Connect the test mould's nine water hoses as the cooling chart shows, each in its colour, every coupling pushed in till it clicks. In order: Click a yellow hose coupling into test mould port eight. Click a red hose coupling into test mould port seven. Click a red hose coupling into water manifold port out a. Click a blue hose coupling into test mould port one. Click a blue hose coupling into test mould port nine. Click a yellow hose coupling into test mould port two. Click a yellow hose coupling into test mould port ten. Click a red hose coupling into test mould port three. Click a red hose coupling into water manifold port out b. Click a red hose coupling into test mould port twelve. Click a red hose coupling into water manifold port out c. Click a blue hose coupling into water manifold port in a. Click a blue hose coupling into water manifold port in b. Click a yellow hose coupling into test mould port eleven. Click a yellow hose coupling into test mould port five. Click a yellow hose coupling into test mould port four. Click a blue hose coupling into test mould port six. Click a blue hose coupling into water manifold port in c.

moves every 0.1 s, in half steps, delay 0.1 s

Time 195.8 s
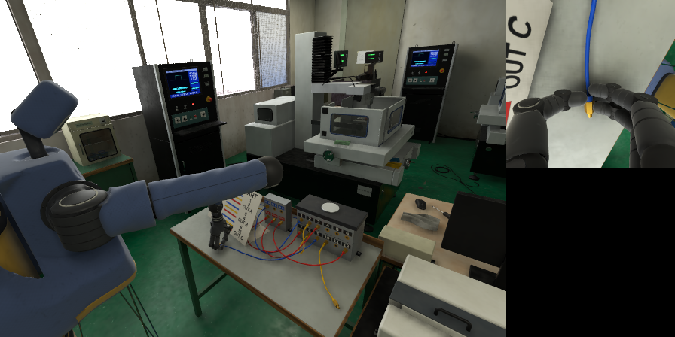C524 R444734518500600500454500411005t500483658i515507661m485515660e509594452

R505450496500504500500i500497498m500497499
R512430488497510501500t500504498i500496498
R531418476494520506500t500505498m500496499
R550416463490532508500i500495497m500496498e531448432
R568428450487544511500t500506497m500495498
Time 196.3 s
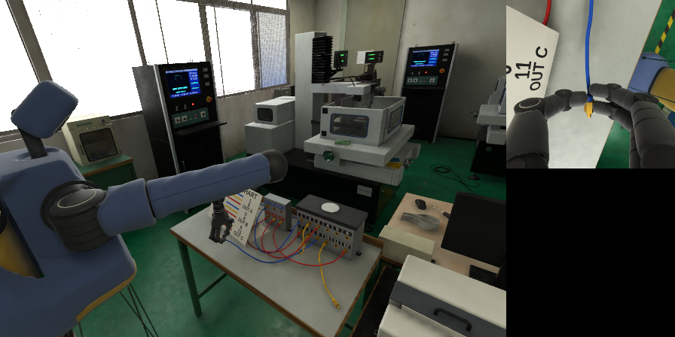C524 R448720516498600499447498415004t500484658i515507661m485514660e513586445

R579440442486550512500i500494497
R586452438488556516500t500507497m500494498
R588456434489560519500t500507496i500493496m500494497e541494366
R588458434490562520500t500508496i500493496m500493497
R589456437490564520500i500492496
